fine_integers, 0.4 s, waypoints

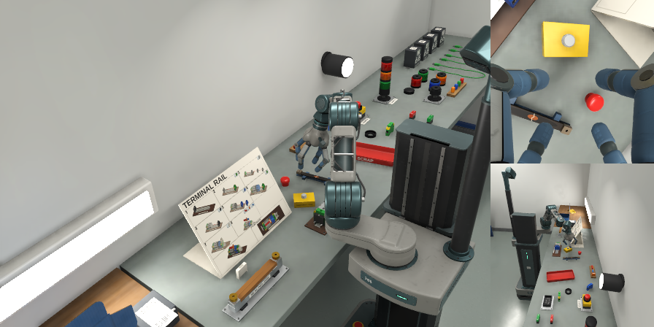R -170 -480 946, 28 -16 -95, -6 -99 15, 76, tips 0 -47 157, 48 0 157, 0 47 157, -47 0 157. Base. Camera 1096 423 2015, -59 -58 -56, -66 75 -9
-16975,-48010,94595,29534,-560,4317,7573,0,-4738,15712,4780,0,15731,0,4736,15729,-4716,0,15718,0,0,0

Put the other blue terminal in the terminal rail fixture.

-21108,-62360,95477,29761,-1765,2165,7610,0,-4765,15730,4811,0,15728,0,4790,15748,-4665,0,15715,-118,0,0
